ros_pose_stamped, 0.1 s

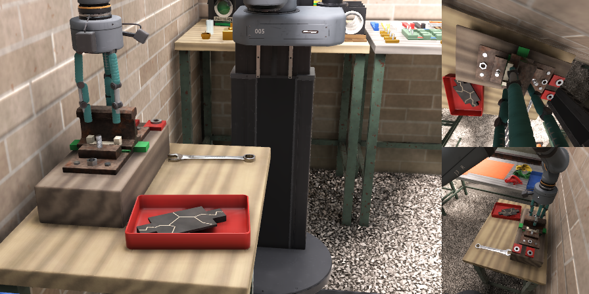R 548 -319 167, 0 0 -100, -50 -87 0, 54. Base. Camera 1583 81 521, -92 -14 -37, -14 99 -1
pose: {position: {x: 0.5478, y: -0.3192, z: 0.1675}, orientation: {x: 0.966, y: -0.258, z: -0.002, w: 0.001}}
gripper: {position: 0.0544}
base: {forward: 0.0000, left: 0.0000, turn_left: 0.000}

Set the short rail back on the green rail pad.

pose: {position: {x: 0.5478, y: -0.3192, z: 0.1735}, orientation: {x: 0.966, y: -0.258, z: -0.006, w: 0.004}}
gripper: {position: 0.0301}
